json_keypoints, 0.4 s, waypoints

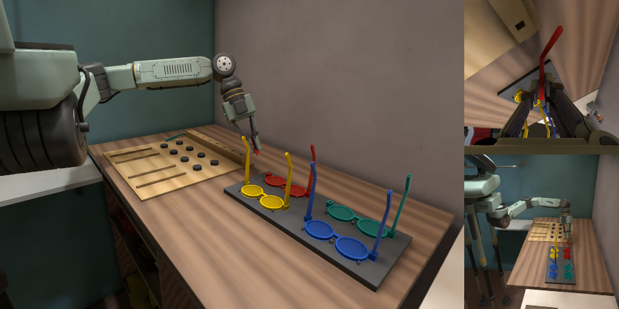R 712 37 891, 6 -50 -86, 82 -47 33, 10. Base. Camera 207 -403 1135, 64 67 -37, 73 -68 3
{"arm": {"points": [704.6, 97.2, 994.7, 700.0, 44.2, 886.1, 724.2, 30.3, 895.9]}, "base": [0.0, 0.0, 0.000]}

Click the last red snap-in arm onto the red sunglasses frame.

{"arm": {"points": [706.8, 98.8, 995.3, 706.7, 38.6, 891.0, 719.0, 25.9, 900.3]}}
